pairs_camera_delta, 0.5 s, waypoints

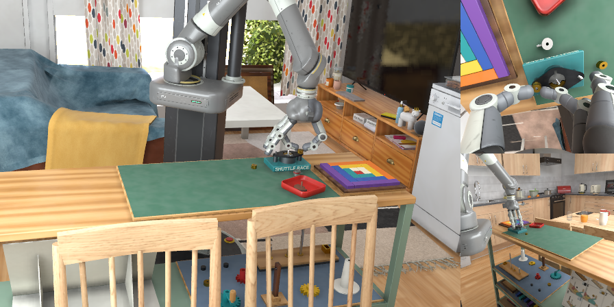R 224 -13 1768, -6 94 35, -100 -5 -3, 10, tips 0 -18 158, 30 106 171, 0 15 160, -30 105 171. Base. Camera 1494, 6 -94 -35

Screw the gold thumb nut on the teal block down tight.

position x=+0 y=+0 z=-1 rotation rx=+1.6 ry=-24.2 rz=-8.8 grip=+4 thumb thumb_x=+0 thumb_y=-2 thumb_z=+0 index index_x=+0 index_y=+0 index_z=+0 middle middle_x=+0 middle_y=+2 middle_z=+0 ring ring_x=+0 ring_y=+0 ring_z=+0 | base forward=+0 left=+0 turn_left=+0.0
